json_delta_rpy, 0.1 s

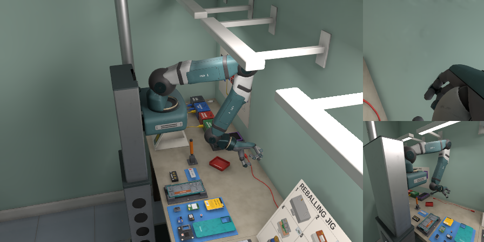R 434 -150 124, 35 -51 -78, 94 15 32, 20, tips 17 22 106, 17 71 108, 7 44 75. Base. Camera -139 -1260 1095, 18 83 -52, 97 -23 -3

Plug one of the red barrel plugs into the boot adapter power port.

{"arm": {"position": {"x": 2.7, "y": -24.0, "z": -10.2}, "rotation": {"roll": -2.1, "pitch": 1.7, "yaw": -1.4}}}
